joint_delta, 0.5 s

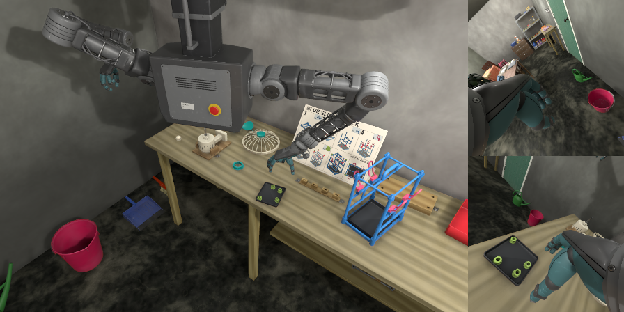R joints 11 96 -83 131 -76 15 87, 119 -291 109, 0 0 -100, -2 100 0, 91, tips 15 -7 124, 23 98 126, 6 101 125, -10 40 67. L joints 43 144 -54 140 108 -101 166, 113 522 453, -1 1 -100, 95 -30 -1, 26, tips 15 -26 124, 24 -68 126, 6 -67 125, -10 -40 66. Torso joints 515. Base. Camera -968 -420 1078, 74 25 -63, 29 -96 -3

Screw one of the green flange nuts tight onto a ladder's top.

R484429507482335563571454t500525500i501477500m500476500r500499501 L500500500500500500500501t500501500i500499500m500499500r500500500 B500500500
